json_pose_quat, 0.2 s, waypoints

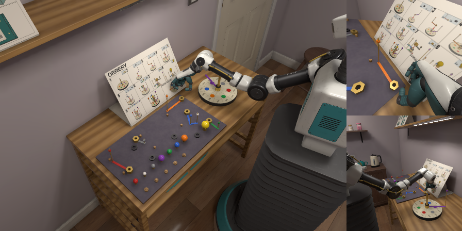R 652 -149 860, -9 28 -96, 96 28 -1, 21, tips 17 22 107, 17 73 107, 6 44 74, -10 40 66, -21 39 60. Base. Camera 174 857 1902, 31 -59 -75, -88 -47 0
{"arm": {"position": [0.652, -0.149, 0.860], "rotation": [0.122, -0.596, -0.789, -0.088], "gripper": 0.021, "thumb": [0.017, 0.022, 0.107], "index": [0.017, 0.073, 0.107], "middle": [0.006, 0.044, 0.074], "ring": [-0.010, 0.040, 0.066], "little": [-0.021, 0.039, 0.060]}, "base": [0.000, 0.000, 0.000]}

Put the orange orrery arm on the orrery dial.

{"arm": {"position": [0.652, -0.151, 0.853], "rotation": [0.118, -0.595, -0.790, -0.090], "thumb": [0.016, 0.021, 0.107], "index": [0.016, 0.073, 0.107], "ring": [-0.010, 0.040, 0.065]}}
